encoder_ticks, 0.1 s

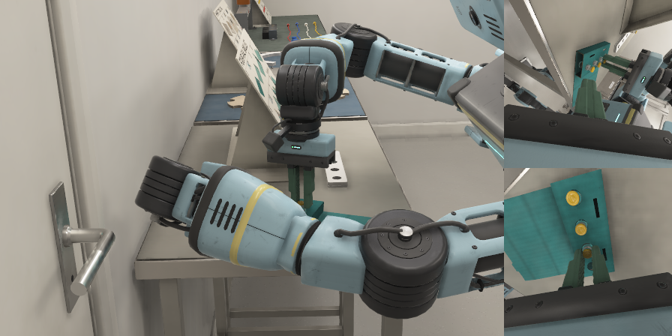R joints 144 26 -98 101 -74 87 6, 502 -88 883, 1 0 -100, 92 -39 1, 13. L joints 118 19 -65 51 130 -99 9, 592 61 922, -46 -72 -52, -27 -44 86, 0. Torso joints 269. Base. Camera 550 1016 1341, 3 -94 -34, -100 -2 -4
3681,2348,934,3198,1201,3041,2116,13,3389,2260,1303,2630,3530,916,2151,0,269,0,0,2048

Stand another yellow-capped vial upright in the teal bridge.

3681,2348,934,3198,1201,3041,2116,30,3389,2260,1303,2630,3530,916,2151,0,269,0,0,2048
